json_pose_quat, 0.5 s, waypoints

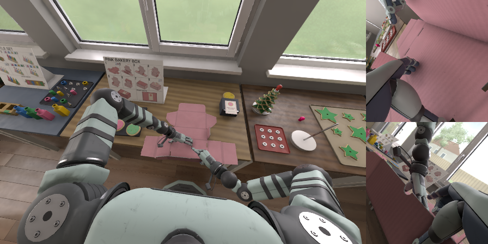R 325 -36 69, 33 52 -79, 65 48 59, 61, tips 2 -13 100, 12 84 105, 5 37 62, -8 34 55. L 410 62 -3, 2 -1 -100, 2 100 -1, 81, tips 14 31 89, 17 -110 90, 3 -107 89, -11 -111 88. Base. Head 7 58. Camera 118 10 737, 53 6 -85, 12 -99 0
{"right": {"position": [0.325, -0.036, 0.069], "rotation": [0.045, 0.396, 0.859, 0.322], "gripper": 0.061, "thumb": [0.002, -0.013, 0.100], "index": [0.012, 0.084, 0.105], "middle": [0.005, 0.037, 0.062], "ring": [-0.008, 0.034, 0.055]}, "left": {"position": [0.410, 0.062, -0.003], "rotation": [0.011, 0.008, 1.000, -0.007], "gripper": 0.081, "thumb": [0.014, 0.031, 0.089], "index": [0.017, -0.110, 0.090], "middle": [0.003, -0.107, 0.089], "ring": [-0.011, -0.111, 0.088]}, "base": [0.000, 0.000, 0.000], "head": [0.125, 1.013]}

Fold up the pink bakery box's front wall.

{"right": {"position": [0.288, -0.033, 0.068], "rotation": [0.044, 0.398, 0.858, 0.322], "thumb": [0.012, -0.011, 0.102], "index": [0.013, 0.089, 0.104], "middle": [0.005, 0.037, 0.063]}, "left": {"position": [0.399, 0.066, -0.018], "rotation": [0.001, 0.025, 0.999, 0.027], "thumb": [0.012, 0.030, 0.089], "index": [0.018, -0.110, 0.090], "middle": [0.006, -0.107, 0.096]}}
